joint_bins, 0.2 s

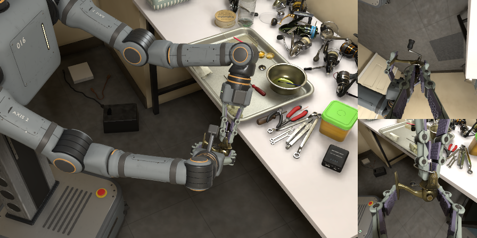R joints 49 -5 49 51 -92 99, 642 15 86, 0 82 -58, 100 -1 -1, 80. L joints 61 -4 46 34 -102 123, 664 43 129, -1 -58 -81, 94 28 -21, 10. Torso joints 602. Camera 792 -751 1037, -22 65 -73, 95 31 -1

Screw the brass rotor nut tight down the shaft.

128 128 128 128 128 128 178 128 128 128 128 128 128 59 128
